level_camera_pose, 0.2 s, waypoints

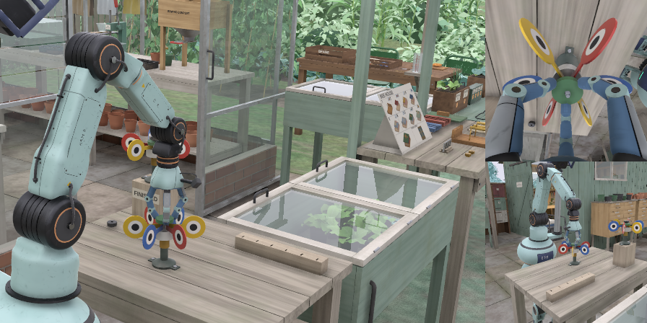R -179 706 1761, -1 100 0, -81 -1 -59, 41, tips 0 -25 146, 24 15 146, -28 16 146. Base. Camera 852, 1 29 96, 100 -5 0
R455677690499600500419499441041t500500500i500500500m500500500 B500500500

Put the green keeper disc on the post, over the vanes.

R455678690500600500419500441028t500499500i501501500m499500500
